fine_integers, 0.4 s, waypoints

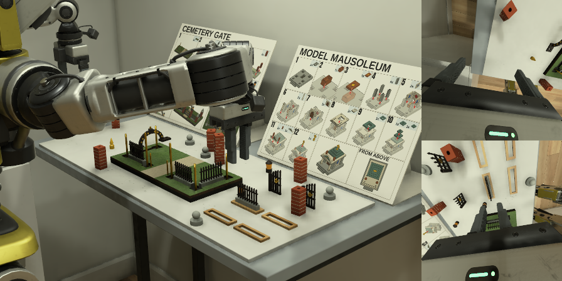R 407 -274 120, -1 0 -100, -100 0 1, 24. L 379 380 151, 0 0 -100, 0 -100 0, 110. Base. Camera -445 -1271 618, 58 74 -33, 78 -63 -3
40716,-27375,12035,22216,-22176,-81,2373,37939,37972,15055,31406,35,40,11000,0,0,0

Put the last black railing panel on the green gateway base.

41077,-29853,8445,22210,-22160,99,2373,37953,37989,15062,31412,35,41,11000,-8,1,0
